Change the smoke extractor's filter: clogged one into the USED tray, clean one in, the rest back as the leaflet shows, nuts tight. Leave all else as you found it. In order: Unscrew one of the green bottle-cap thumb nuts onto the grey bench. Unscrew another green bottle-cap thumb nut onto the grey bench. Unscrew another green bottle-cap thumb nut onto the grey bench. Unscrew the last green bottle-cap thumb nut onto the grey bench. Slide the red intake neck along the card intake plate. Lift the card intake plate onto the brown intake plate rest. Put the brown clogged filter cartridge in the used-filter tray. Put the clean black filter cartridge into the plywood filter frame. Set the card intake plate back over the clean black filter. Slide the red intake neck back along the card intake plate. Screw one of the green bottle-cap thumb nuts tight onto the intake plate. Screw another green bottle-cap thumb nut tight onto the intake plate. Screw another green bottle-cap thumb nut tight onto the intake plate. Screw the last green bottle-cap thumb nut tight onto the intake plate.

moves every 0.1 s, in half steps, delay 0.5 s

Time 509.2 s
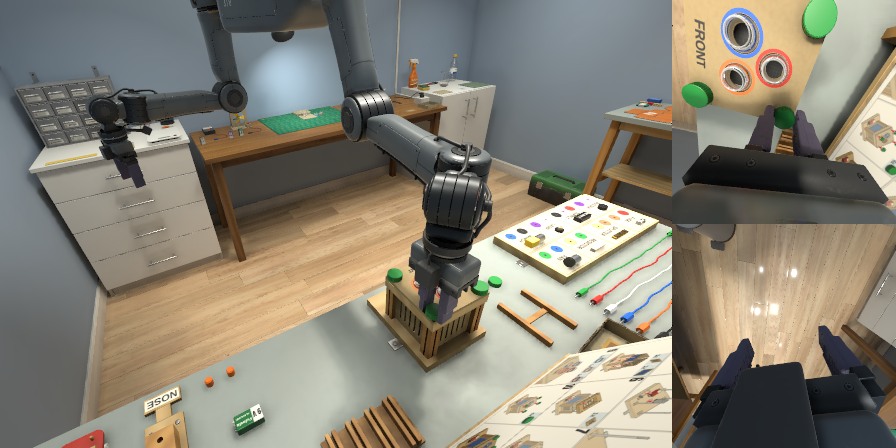C533 R338601479500600500424500565094e409553534 L538610346500600500538500408028e518545425

L500500500500618500500e502500501
L500500500500618500500e500500500
L499500502500610500511e502500501
L499500502500568500500
hold
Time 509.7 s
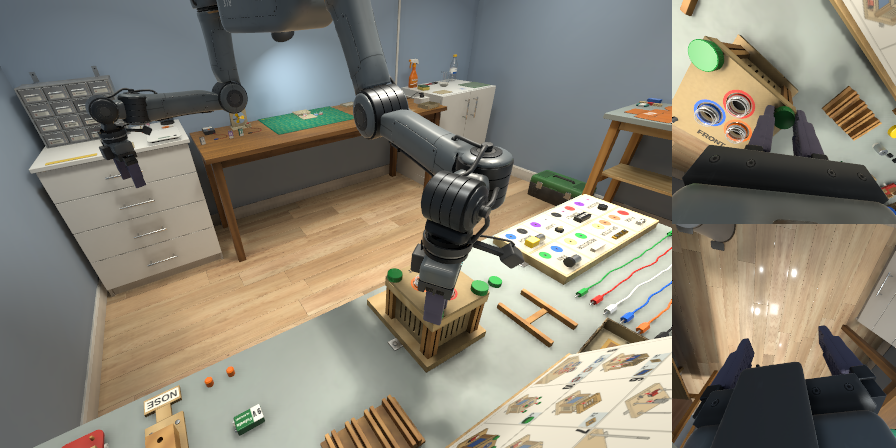C533 R338601478500600500424500565094e409553534 L538610346500600500434500425028e522544423

hold
L500500500500500500500
hold
L501500498500492500500
L500500500499450502500
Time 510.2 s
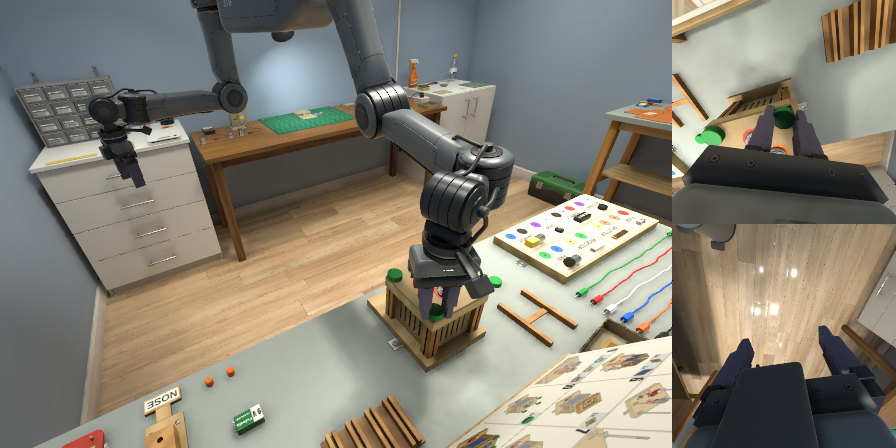C533 R338601478500600500424500565094e409553534 L538610345500600500400500501031e523543423

L498500499499406502500e462518519
L497502501500386500500
L499502502501382498500
L503500499501382498500
L503498499500382500500
